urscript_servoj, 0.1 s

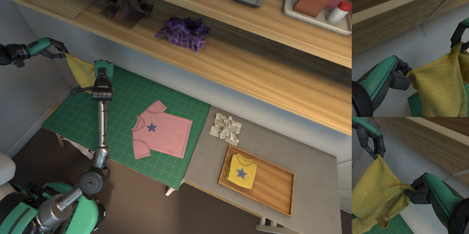R joints 137 36 -77 57 106 -51 -10, 753 -152 362, 49 35 -79, 65 45 61, 0, tips 27 51 121, 18 63 126, 5 47 121, -12 51 122, -27 53 109. L joints 137 26 -74 64 77 -53 33, 748 52 368, 49 -38 -79, -80 17 -58, 0, tips 16 -47 120, 20 -59 126, 3 -56 124, -13 -52 122, -28 -53 109. Torso joints 79. Base. Camera 325 -625 1007, 48 9 -87, 39 -91 12
servoj([2.3958, 0.6200, -1.3357, 0.9948, 1.8454, -0.8973, -0.1754]) # right
rq_move(255) # right
set_thumb([0.027, 0.051, 0.121]) # right
set_index([0.018, 0.063, 0.126]) # right
set_middle([0.005, 0.047, 0.121]) # right
set_ring([-0.012, 0.051, 0.122]) # right
set_little([-0.027, 0.053, 0.109]) # right
servoj([2.3871, 0.4562, -1.2923, 1.1127, 1.3479, -0.9261, 0.5805]) # left
rq_move(255) # left
set_thumb([0.016, -0.047, 0.120]) # left
set_index([0.020, -0.059, 0.126]) # left
set_middle([0.003, -0.056, 0.124]) # left
set_ring([-0.013, -0.052, 0.122]) # left
set_little([-0.028, -0.053, 0.109]) # left
set_torso([0.079])
set_base([0.000, 0.000, 0.0000])

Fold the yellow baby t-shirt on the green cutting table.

servoj([2.3646, 0.6173, -1.3160, 0.9740, 1.8479, -0.8410, -0.2100]) # right
set_thumb([0.021, 0.078, 0.103]) # right
set_index([0.020, 0.035, 0.115]) # right
set_middle([0.005, 0.046, 0.120]) # right
set_little([-0.027, 0.054, 0.109]) # right
servoj([2.3878, 0.4405, -1.3314, 1.0870, 1.3327, -0.8501, 0.5827]) # left
set_thumb([0.018, -0.063, 0.113]) # left
set_index([0.020, -0.041, 0.119]) # left
set_middle([0.004, -0.051, 0.121]) # left
set_ring([-0.013, -0.051, 0.122]) # left
set_base([0.000, 0.000, 0.0006])
